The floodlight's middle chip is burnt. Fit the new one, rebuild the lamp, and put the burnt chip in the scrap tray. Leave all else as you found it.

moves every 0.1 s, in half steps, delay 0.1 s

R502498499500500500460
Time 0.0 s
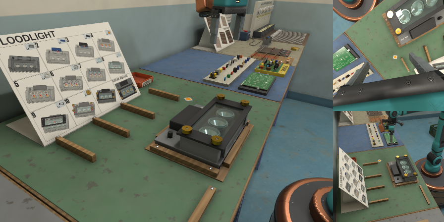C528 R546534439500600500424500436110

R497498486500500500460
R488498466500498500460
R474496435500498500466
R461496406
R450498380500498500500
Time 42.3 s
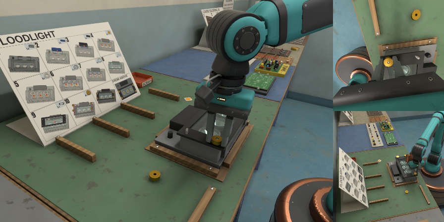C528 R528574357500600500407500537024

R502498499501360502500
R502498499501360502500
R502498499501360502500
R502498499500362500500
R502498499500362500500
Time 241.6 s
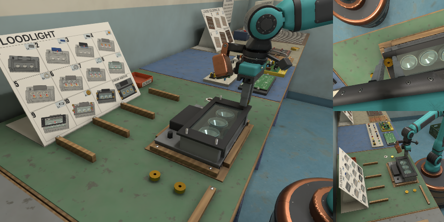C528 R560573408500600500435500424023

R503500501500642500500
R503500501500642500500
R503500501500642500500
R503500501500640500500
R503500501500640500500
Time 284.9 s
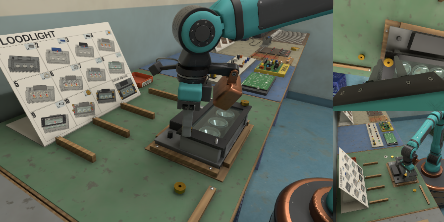C528 R512573367500600500515500599032

R504496501500518500500
R504496501500558500500
R502498499500598500500
R502498499500628500500
R502498499500640500500
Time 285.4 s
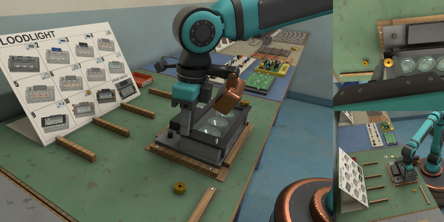C528 R512573367500600500558500582024

R502498499500644500500
R502498499500644500500
R503498501500644500500
R503498501500644500500
R503498501500644500500
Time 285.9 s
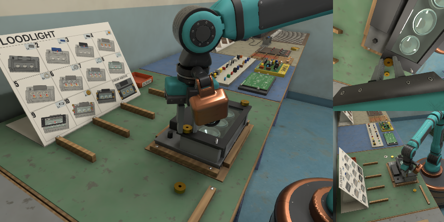C528 R512573367500600500600500502024

R502498499500644500500
R502498499500644500500
R502498499500646500500
R502498499500646500500
R502498499500644500500
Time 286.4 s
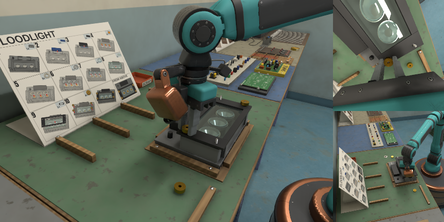C528 R512574367500600500552500415024

R502498499500644500500
R502498499500644500500
R502498499500644500500
R503498501500644500500
R503498501500644500500
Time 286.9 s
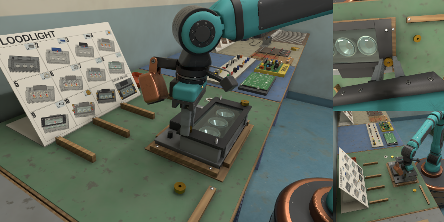C528 R512574367500600500452500412024

R503498501500646500500
R502498499500646500500
R502498499500644500500
R502498499500644500500
R503498501500644500500
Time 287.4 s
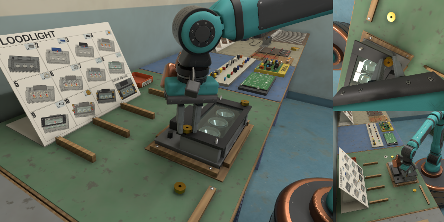C528 R512574367500600500400500508024

R503498501500644500500
R503498501500644500500
R503498501500644500500
R503498501500612500500
R503498501500566500500
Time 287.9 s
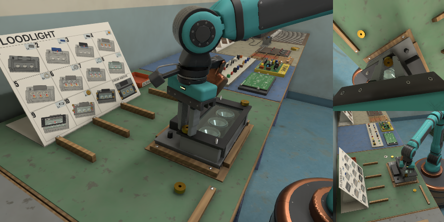C528 R512574367500600500447500585024

hold
hold
R503496501500502500500
hold
hold
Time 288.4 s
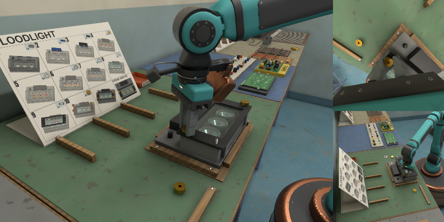C528 R512574367500600500464500593024

R503496501500494500510
R503496501500480500508
R504498499500442500500
R504498499500402500500
R504498499500372500500
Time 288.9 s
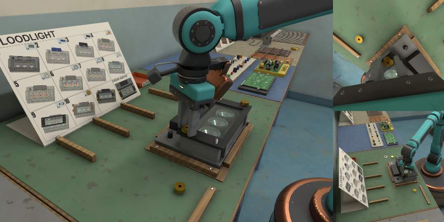C528 R512574367500600500448500585032

R502496499501360502500
R502496499501356502500
R502496499501356502500
R502498499500356500500
R502498499500356500500
